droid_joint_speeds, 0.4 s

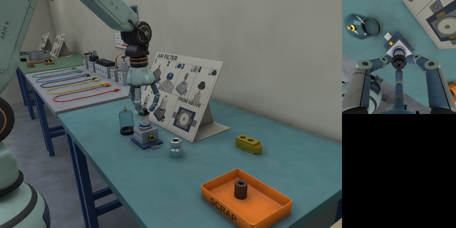R joints -13 12 109 -3 48 88, 416 98 128, 0 1 -100, 28 -96 0, 36, tips 0 -26 147, 23 13 147, -22 13 147. Torso joints 205. Base. Camera 19 -712 439, 50 79 -35, 83 -55 -6

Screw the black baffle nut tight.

[0.00, 0.01, -0.01, 0.00, 0.01, -2.06, 0.74, 0.000, 0.000, 0.000, 0.000, 0.000, 0.000, 0.000, 0.000, 0.000, 0.000, 0.000, 0.000, 0.000]
